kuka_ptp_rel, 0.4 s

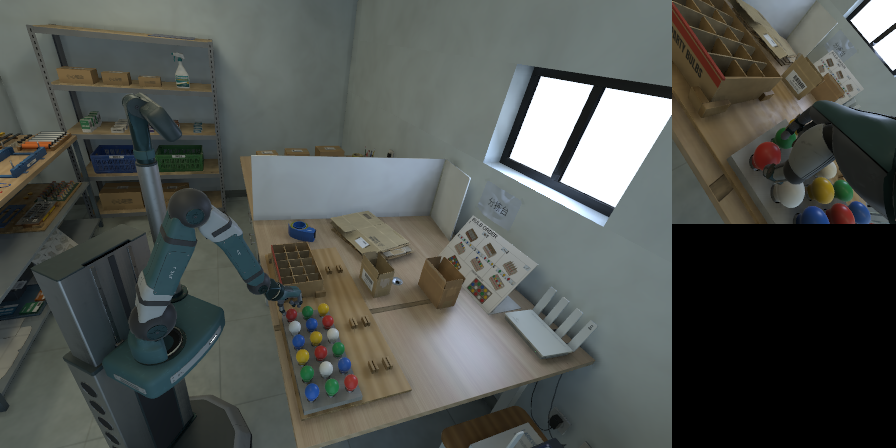R joints -57 17 141 -20 -2, 291 374 848, 8 7 -99, 52 85 10, 31, tips 15 15 124, 15 78 125, 6 44 75. Torso joints 559. Base. Camera 692 -426 1761, -27 82 -51, 93 37 10

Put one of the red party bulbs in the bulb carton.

PTP_REL {A1 -0.04, A2 3.66, A3 -0.12, A4 -3.55, A5 0.03}
GRIP(21.1)
SET_thumb({thumb_x -0.1, thumb_y 4.5, thumb_z 0.0})
SET_index({index_x 0.0, index_y -4.1, index_z 0.0})
